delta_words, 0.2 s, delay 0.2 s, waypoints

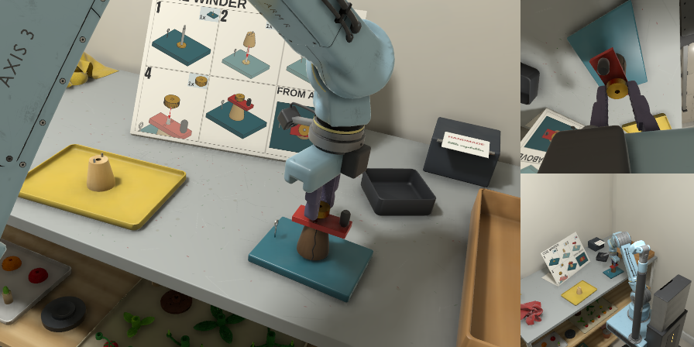R 116 369 551, 0 100 0, -65 0 -76, 26. Base. Camera 1287, 4 52 85, 100 -7 0

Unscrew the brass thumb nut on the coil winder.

R left 13 down 1 away 3 ccw 55 close 26
